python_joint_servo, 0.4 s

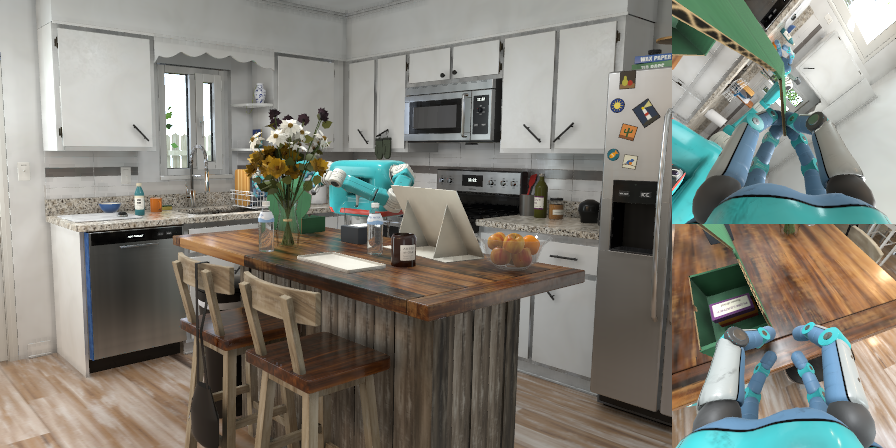R joints 70 86 -71 99 -37 42 -104, 523 -289 1113, 37 74 -55, 46 -67 -59, 30, tips 0 -22 123, 22 0 123, 0 22 123, -22 0 123. L joints 56 41 -35 95 -54 47 41, 493 25 1194, 2 -100 -8, 100 3 -4, 0, tips 0 7 122, 7 0 123, 0 -6 123, -9 0 122. Torso joints 489. Base. Camera 2505 2228 1340, -70 -70 -12, -70 71 0
right.servo_j([1.226, 1.498, -1.235, 1.727, -0.638, 0.727, -1.808])
right.gripper.move(0.030)
right.move_thumb(0.000, -0.022, 0.123)
right.move_index(0.022, 0.000, 0.123)
right.move_middle(0.000, 0.022, 0.123)
right.move_ring(-0.022, 0.000, 0.123)
left.servo_j([0.980, 0.710, -0.603, 1.652, -0.947, 0.821, 0.713])
left.gripper.move(0.000)
left.move_thumb(0.000, 0.007, 0.122)
left.move_index(0.007, 0.000, 0.123)
left.move_middle(0.000, -0.006, 0.123)
left.move_ring(-0.009, 0.000, 0.122)
torso.move(0.489)
base.move(0.000, 0.000, 0.000)

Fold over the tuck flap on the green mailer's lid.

right.servo_j([1.226, 1.496, -1.236, 1.727, -0.640, 0.726, -1.807])
right.move_thumb(0.000, -0.022, 0.124)
right.move_middle(0.000, 0.022, 0.124)
left.servo_j([0.821, 0.636, -0.497, 1.744, -1.084, 0.811, 0.233])
left.move_thumb(0.000, -0.023, 0.095)
left.move_index(-0.034, 0.000, 0.076)
left.move_middle(0.000, 0.033, 0.077)
left.move_ring(0.029, 0.000, 0.080)
